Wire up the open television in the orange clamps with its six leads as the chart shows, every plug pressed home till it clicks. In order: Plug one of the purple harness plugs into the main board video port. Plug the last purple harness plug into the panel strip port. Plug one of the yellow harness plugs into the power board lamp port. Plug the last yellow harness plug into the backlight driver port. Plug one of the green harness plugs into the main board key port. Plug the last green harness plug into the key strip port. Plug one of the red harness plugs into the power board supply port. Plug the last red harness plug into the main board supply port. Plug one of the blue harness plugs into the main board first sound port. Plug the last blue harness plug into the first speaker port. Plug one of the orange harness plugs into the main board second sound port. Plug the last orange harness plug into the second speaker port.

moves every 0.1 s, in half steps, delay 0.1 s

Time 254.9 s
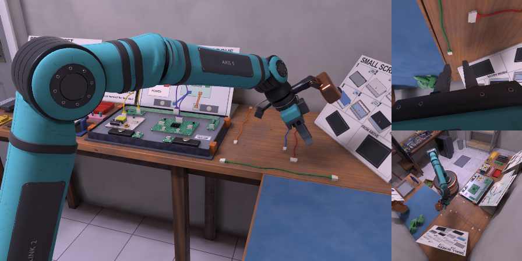C526 R582610457557581486524499597025

R545548466494514486500
R540540480496506490500
R528528489497502492500
R513510493
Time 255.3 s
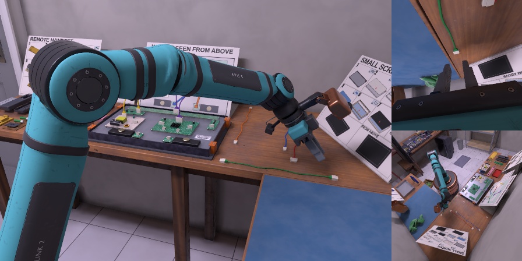C526 R589618452561577481530500595025

R503502497
hold
hold
R506508497499500496497
R514520494497500492500
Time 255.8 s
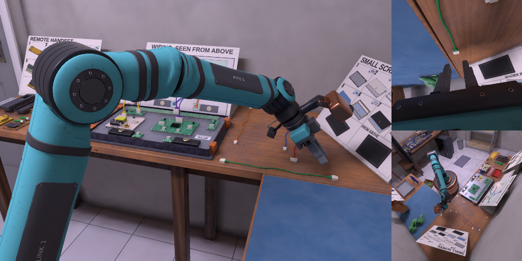C526 R590619452563575480530500595025

R525538492496500487500
R530548490496500484500
R528548489
R524540490497500492500
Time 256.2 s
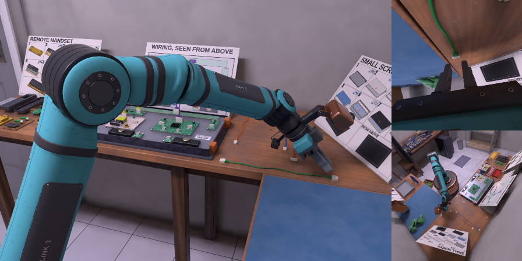C526 R595626450568570478530500595022

R517528492
R511516494
R504504496
R501498499
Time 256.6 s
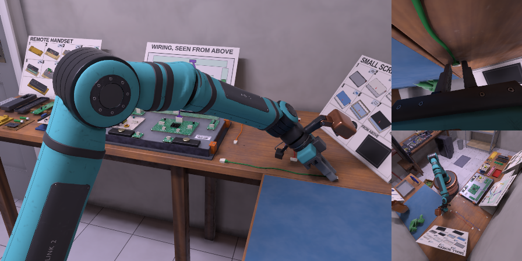C526 R598632449570568478530500595022

hold
hold
R499496499500500500478
hold
hold
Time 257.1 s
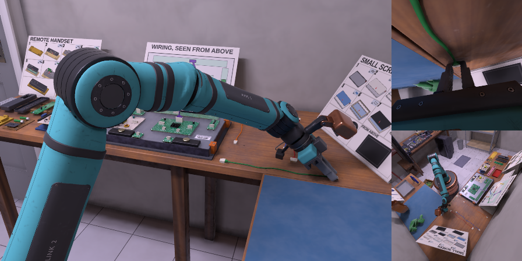C526 R598632449570568477530500595016

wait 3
R496488499501500501500
R492472500
R487444501501500504500
R480414506503500508500
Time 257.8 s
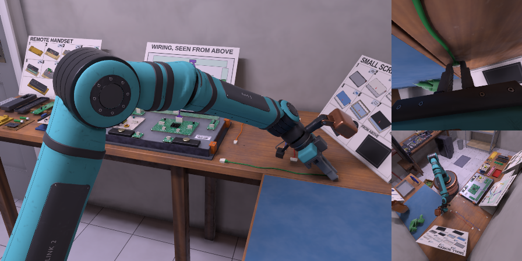C526 R598629449569569478530500595016

R480404506504500510500
R482416504
R489446503501500504500
R494472500
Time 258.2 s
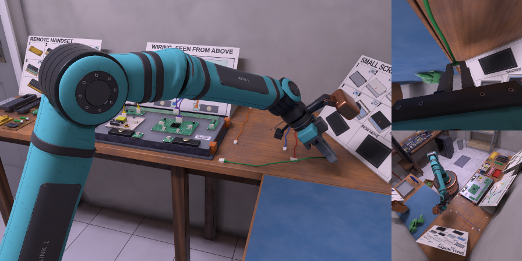C526 R595616450566572479530500595016

R497490500
hold
hold
hold
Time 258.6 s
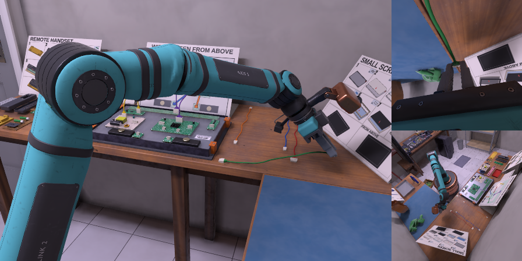C526 R595613450565573479530500595016

hold
R486488500500496500500
R472478503500492500500
R446456508501484501500
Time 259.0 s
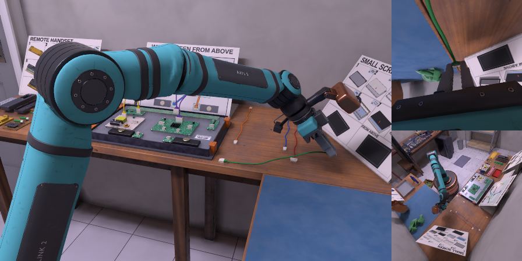C526 R594612450565573480529500596016

R425440513501478501500
R402424515501472501500
R388416518501468501500
R381410520500466503500
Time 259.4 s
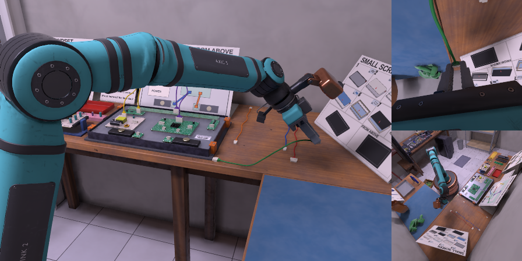C526 R577600453567573491513500599016

R380408521501466504500
R378410520501466504500
R378410520501466504500
R378410520500466503500
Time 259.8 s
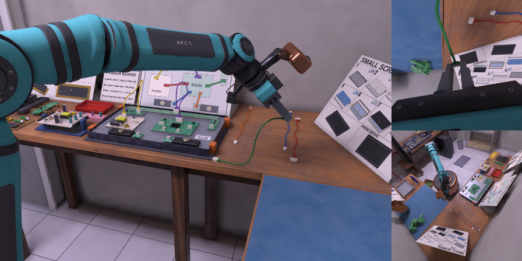C526 R556584457566575506491500600016

R380410521500466503500
R380410521500464503500
R380410521500464503500
R385412518499462504500
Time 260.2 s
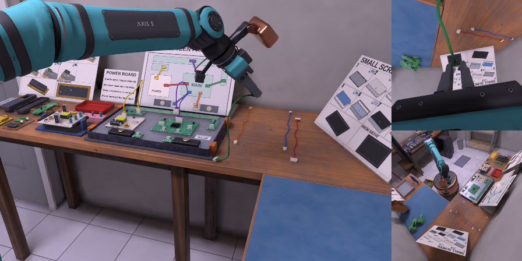C526 R537570461563575518472500596016

R397420515500460506500
R418434508499452507500
R442450501496446510500
R465466493493438513500
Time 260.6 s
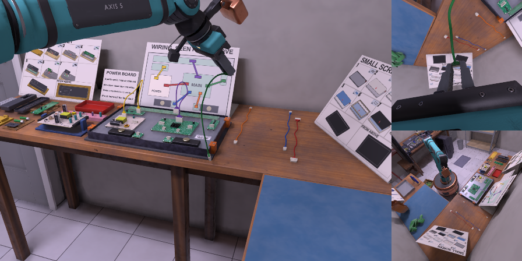C526 R519557463554577533448501585016

R483478489490434513500
R492484486489432511500
R493488490489432511500
R486494508489440508500
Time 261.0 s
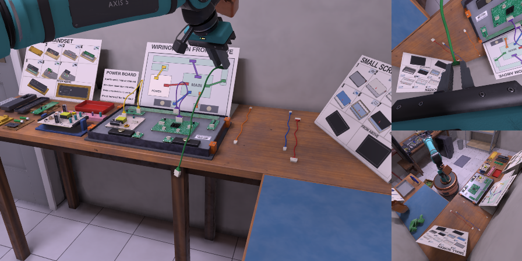C526 R516553462533583545418501558016

R475506531490452507500
R460518562489468506500
R448530586490482504500
R438544596490492504500
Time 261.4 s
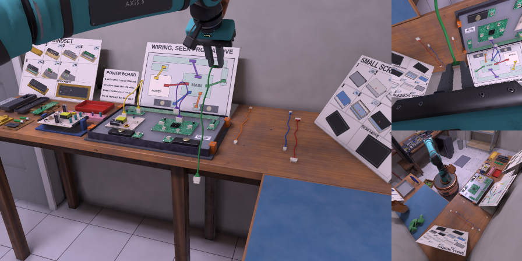C526 R511554469516587546405500533016

R429560590489496506500
R422578569484498507500
R418594548479500507500
R418606528475500508500
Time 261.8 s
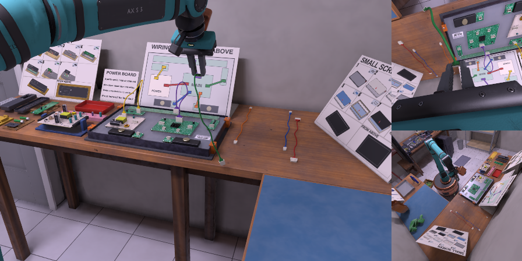C526 R497569485512592537405500530016

R422614518470500510500
R435620523465500513500
R452622534458500514500
R476620549453500516500
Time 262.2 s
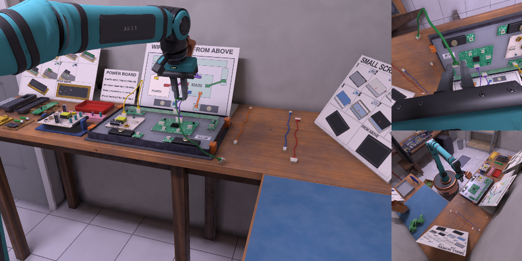C526 R485588489506598520405500530016

R497612562452500517500
R513594575456500516500
R518576583462500513500
R521552583473500507500
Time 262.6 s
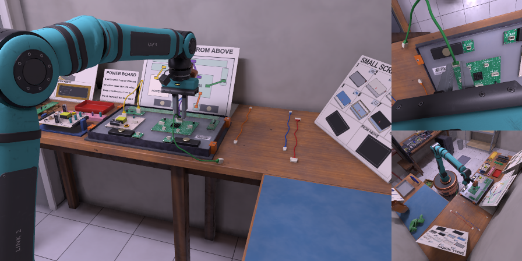C526 R485608501497600491405499530016

R521534575482500504500
R517518557490500504500
R511510537494500503500
R504504518
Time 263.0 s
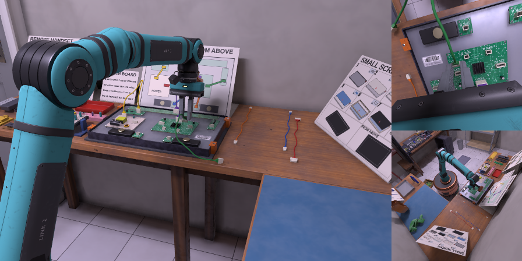C526 R489614514493598479405500530016

hold
hold
hold
hold
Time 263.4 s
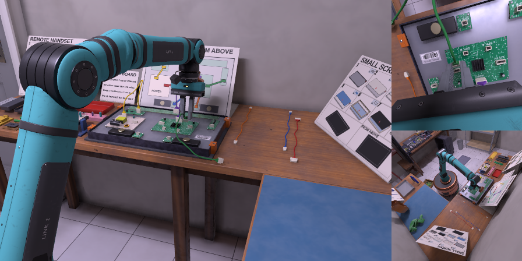C526 R489615515493597479405500530016

hold
hold
hold
hold
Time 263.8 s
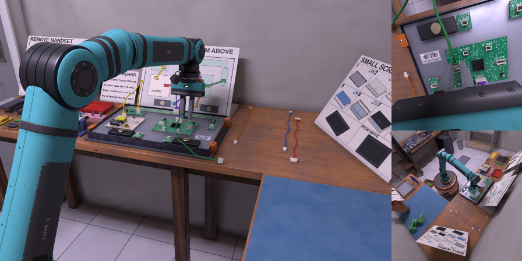C526 R489615515493597479405500530016

R508510511500500500506
R516520524
R517528528
R513524521
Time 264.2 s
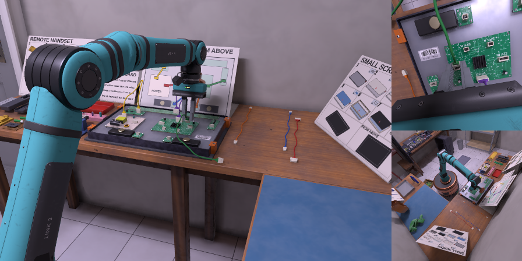C526 R491618519493597478405500531016

R507516510
R503510503
R500506497
R499502496
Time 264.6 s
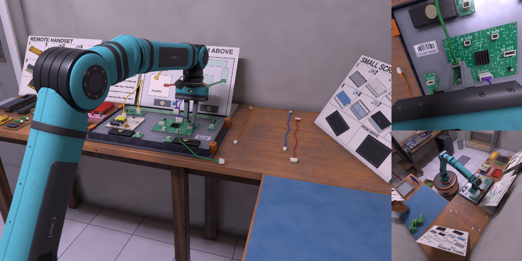C526 R492621520493597479405500531016

R499500496
R499500496500500500506
R500502500
R500502506
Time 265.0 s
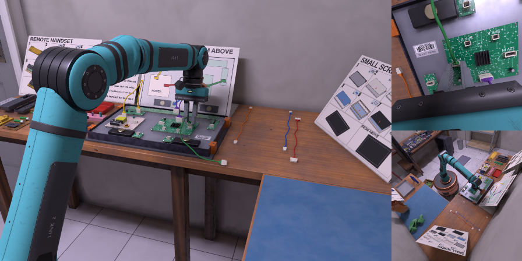C526 R492621520493598479405500530016

R501502510
R503504514
R503506511
R501508507
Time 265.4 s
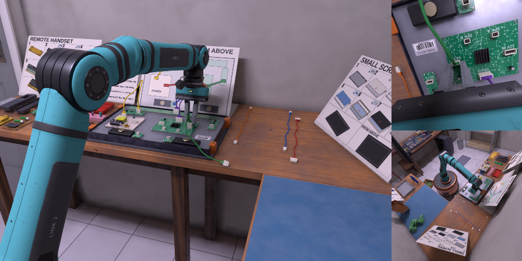C526 R493621522493597478405500531017

R500508500
hold
R499506499
hold
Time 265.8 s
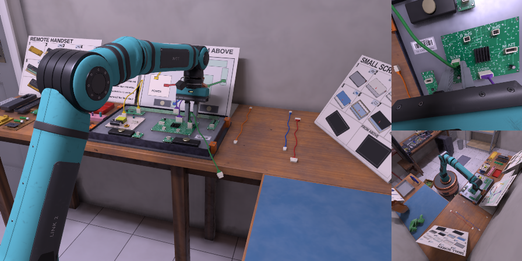C526 R493622522493597479405500530016

hold
hold
hold
R499508499500500500490
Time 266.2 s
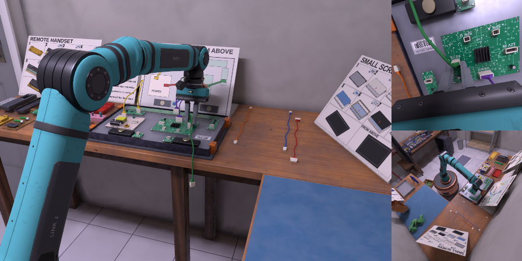C526 R493622522493597478405500530016

R499512499
hold
hold
hold
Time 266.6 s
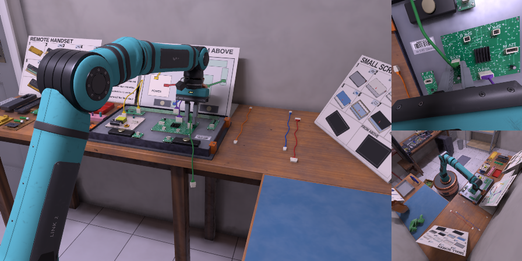C526 R493622522493597478405500530016

hold
hold
R499502499
R499496499
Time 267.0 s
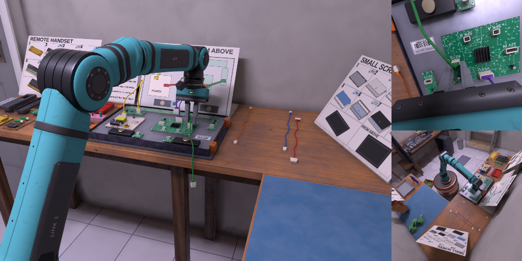C526 R493622522493597478405500530016

R499494499
hold
hold
hold
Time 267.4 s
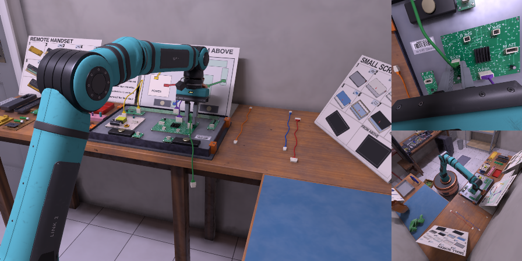C526 R493622522493597478405500530016

R499494499500500500517
hold
hold
hold
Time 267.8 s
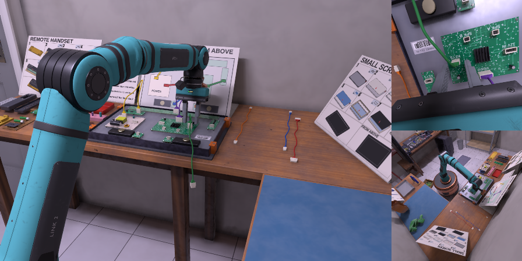C526 R493622522493597478405500530033

R500496500
R500490500501500499500
R499480493506500497500
R494470480513500496500
R487460459521500493500
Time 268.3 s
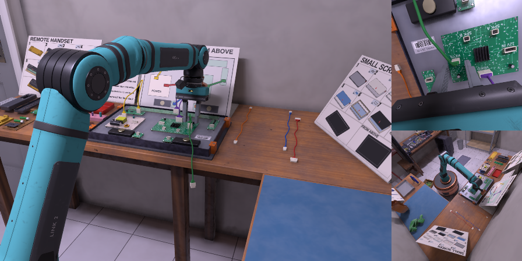C526 R493621522493598479405500530033

R479452434528500492500
R472452412535500490500
R468458394538500487500
R463466384541500487500
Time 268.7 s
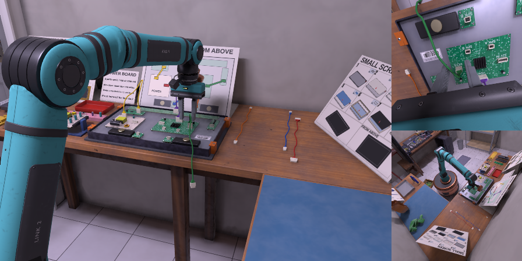C526 R490614512498600495405500530033

R461478376538500487500
R461490373538500487500
R461510376534500489500
R463528384533500490500
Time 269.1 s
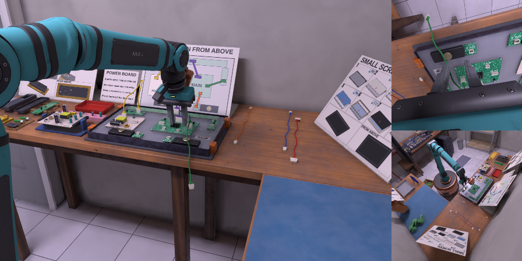C526 R482610488507597522405500530033

R468550402525500492500
R477564424521500493500
R483572449516500496500
R489568466511500497500
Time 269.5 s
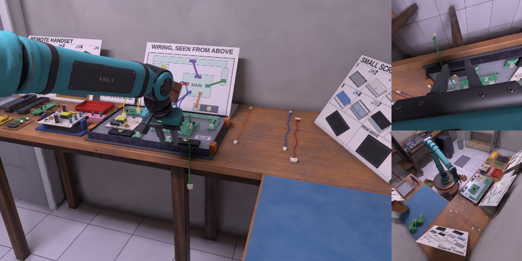C526 R477619471512592538405500530033

R493552479
R496532487503500497500
R497514494
hold
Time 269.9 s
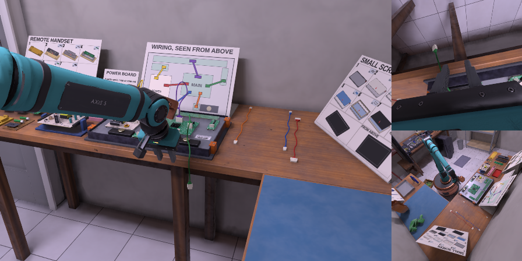C526 R476628467513590542405500530033

hold
hold
R513506496506490500500
R527514490513480499500
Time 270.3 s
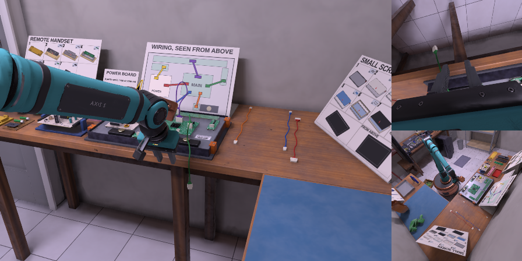C526 R476629467513590543404500529033

R542524486520470497500
R551528483524464496500
R557532483527462496500
R558538485528460497500
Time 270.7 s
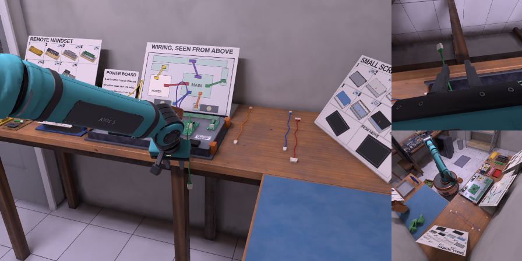C526 R483633465506584554401499511033

R558540487528460500500
R544550499523470500500
R524556510517482500500
R504556521
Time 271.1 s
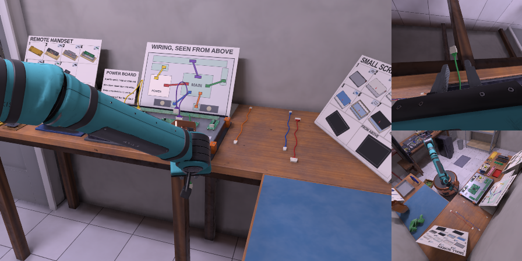C526 R493642464492574567401499489033

R496546527
R494530525
R496516518
R499506510
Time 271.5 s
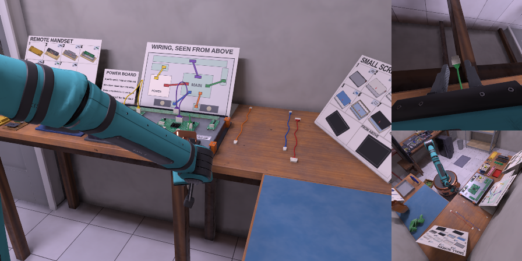C526 R493650469491572568401500488033

hold
hold
hold
R497496500500498500467
hold
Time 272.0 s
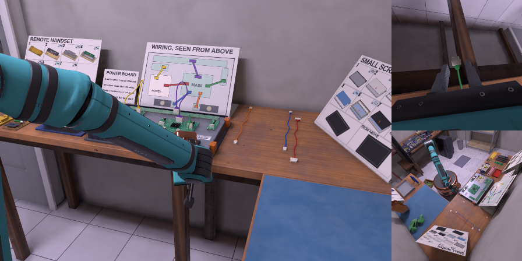C526 R493650469491572569401500487025

hold
R499498499
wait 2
R499490499
R497472494
